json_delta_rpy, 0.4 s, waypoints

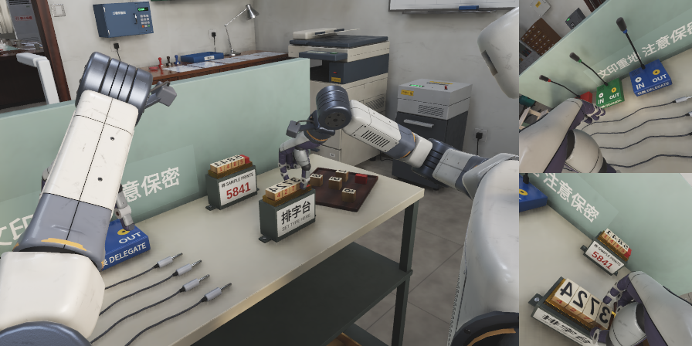R 521 -353 882, 0 0 -100, 94 -34 0, 25, tips 15 19 124, 15 74 126, 6 44 64, -10 41 57, -22 40 53. L 619 126 1012, 0 0 -100, -100 0 0, 96, tips 15 12 123, 21 -106 124, 4 -106 125, -13 -107 122, -28 -104 102. Camera 137 462 1295, 47 -79 -40, -87 -49 -5

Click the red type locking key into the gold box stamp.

{"right": {"position": {"x": 0.0, "y": 0.0, "z": 4.5}, "grip": 0.29, "thumb": {"thumb_x": 0.2, "thumb_y": -2.2, "thumb_z": 0.0}, "index": {"index_x": -0.1, "index_y": 2.1, "index_z": 0.0}, "middle": {"middle_x": 0.0, "middle_y": -0.7, "middle_z": 9.3}, "ring": {"ring_x": 0.0, "ring_y": -1.6, "ring_z": 5.1}, "little": {"little_x": 0.9, "little_y": -1.4, "little_z": 6.0}}, "left": {"position": {"x": -0.1, "y": 0.0, "z": 0.2}}}
